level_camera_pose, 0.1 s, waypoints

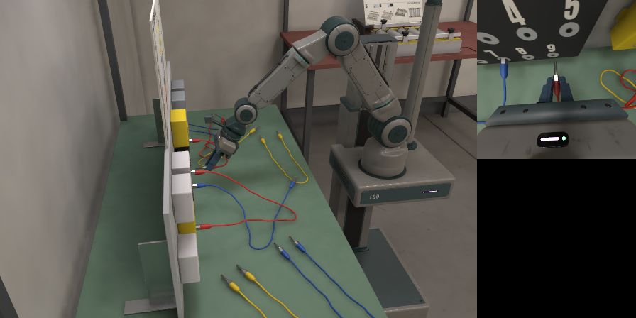R -113 741 1181, -55 83 -8, -14 1 99, 14. Base. Camera 821, -1 52 85, 100 2 0
R472685545445583492486501599014 B500500500

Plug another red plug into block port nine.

R472685545445583492485501599000
